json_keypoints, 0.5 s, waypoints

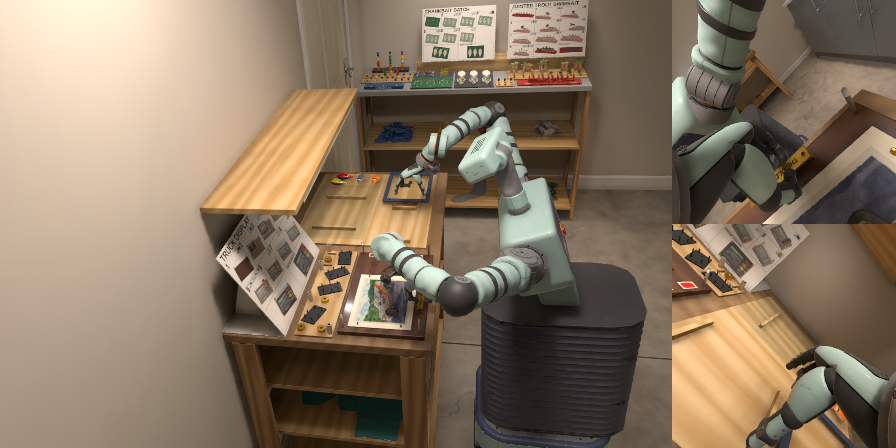R 479 -223 111, 0 0 -100, 100 -1 0, 61, tips 13 -11 103, 13 89 104, 5 37 62. L 395 276 36, 5 1 -100, 100 5 5, 6, tips 14 -25 91, 15 -50 91, 5 -38 53. Base. Camera 269 1509 1085, 23 -82 -53, -97 -21 -10
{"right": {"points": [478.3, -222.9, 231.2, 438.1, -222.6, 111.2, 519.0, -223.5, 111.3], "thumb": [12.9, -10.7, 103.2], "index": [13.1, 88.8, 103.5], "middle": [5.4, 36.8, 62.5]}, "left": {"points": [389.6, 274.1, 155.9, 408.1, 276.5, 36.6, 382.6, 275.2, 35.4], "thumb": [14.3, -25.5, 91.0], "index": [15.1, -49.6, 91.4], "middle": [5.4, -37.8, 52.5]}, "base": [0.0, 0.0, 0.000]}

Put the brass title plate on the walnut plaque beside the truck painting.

{"right": {"points": [478.1, -222.9, 231.2, 438.7, -222.7, 111.1, 518.4, -223.6, 111.4], "index": [13.2, 88.1, 104.0], "middle": [5.5, 36.8, 62.4]}, "left": {"points": [389.6, 274.0, 143.9, 405.3, 276.4, 24.5, 385.4, 275.3, 23.5], "thumb": [14.6, -35.5, 85.6], "index": [16.6, -41.5, 86.8]}, "base": [0.0, -0.3, 0.000]}
